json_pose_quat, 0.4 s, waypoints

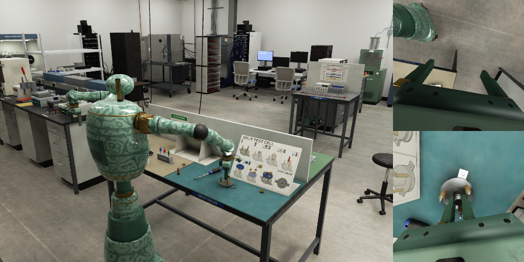R 404 -541 960, 0 -1 -100, -87 -49 1, 17. L 30 598 1187, 0 0 -100, 0 100 0, 110. Base. Camera -1016 -1528 1839, 72 62 -31, 65 -76 -1
{"right": {"position": [0.404, -0.541, 0.960], "rotation": [0.003, 0.865, -0.503, -0.001], "gripper": 0.017}, "left": {"position": [0.030, 0.598, 1.187], "rotation": [0.000, 0.000, -1.000, 0.000], "gripper": 0.110}, "base": [0.000, 0.000, 0.000]}

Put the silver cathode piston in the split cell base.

{"right": {"position": [0.405, -0.540, 0.956], "rotation": [0.006, 0.867, -0.498, -0.001], "gripper": 0.009}, "left": {"position": [0.031, 0.598, 1.188]}}
